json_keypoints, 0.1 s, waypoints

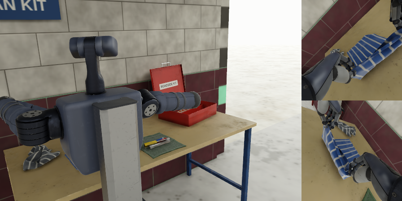R 397 -239 125, 5 4 -100, 82 57 7, 0, tips 16 49 121, 23 59 126, 4 53 124, -12 50 121, -27 52 109. L 397 -15 127, 7 -2 -100, -99 14 -7, 0, tips 18 -43 122, 23 -59 126, 5 -55 125, -12 -51 121, -27 -53 110. Base. Camera -813 329 697, 80 -54 -25, -56 -82 -4
{"right": {"points": [390.9, -244.1, 245.2, 389.0, -245.0, 124.8, 405.4, -233.6, 126.1], "thumb": [16.2, 48.9, 120.7], "index": [22.6, 58.6, 125.9], "middle": [4.4, 52.6, 123.9], "ring": [-12.5, 50.3, 121.3], "little": [-27.2, 52.2, 109.4]}, "left": {"points": [388.9, -12.9, 246.4, 387.2, -13.6, 125.9, 406.9, -16.3, 127.3], "thumb": [18.0, -43.5, 122.1], "index": [23.3, -58.5, 125.7], "middle": [4.5, -55.0, 124.6], "ring": [-12.3, -50.6, 121.4], "little": [-27.3, -53.2, 109.6]}, "base": [0.0, 0.0, 0.000]}

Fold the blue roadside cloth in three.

{"right": {"points": [388.2, -235.8, 228.7, 380.8, -241.1, 108.7, 397.2, -229.7, 108.8], "thumb": [18.8, 67.9, 110.2], "index": [20.2, 40.7, 118.6], "middle": [4.7, 47.0, 121.0], "ring": [-12.5, 50.3, 121.4], "little": [-27.5, 52.7, 109.4]}, "left": {"points": [387.7, -10.6, 229.4, 378.6, -9.7, 109.3, 398.4, -12.5, 109.4], "thumb": [18.6, -66.4, 110.6], "index": [20.3, -40.6, 118.3], "middle": [4.9, -48.4, 121.4], "little": [-27.1, -54.1, 109.6]}, "base": [0.0, 0.0, -0.001]}
